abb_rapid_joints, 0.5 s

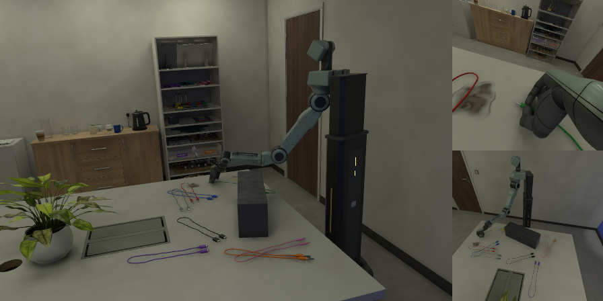R joints -46 31 63 -33 -68 88, 644 444 751, 18 31 -93, 87 -49 0, 0, tips 22 41 129, 25 64 132, 8 54 76, -13 52 67. Torso joints 587. Base. Camera -1241 1668 1574, 78 -57 -26, -60 -80 -5
MoveAbsJ [-45.7,30.7,63.4,-33.3,-67.9,87.9], vmax, fine, tool0;
g_MoveTo 0.0;
Set_thumb [22.1,41.3,129.5];
Set_index [24.8,63.9,132.1];
Set_middle [8.4,53.7,75.9];
Set_ring [-13.4,52.2,67.1];
Set_torso [586.7];
Set_base [0.0,0.0,0.0];

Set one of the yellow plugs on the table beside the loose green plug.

g_MoveTo 7.5;
Set_thumb [22.1,34.5,129.4];
Set_index [24.4,72.9,131.5];
Set_middle [8.4,53.2,79.4];
Set_ring [-13.4,51.2,70.1];
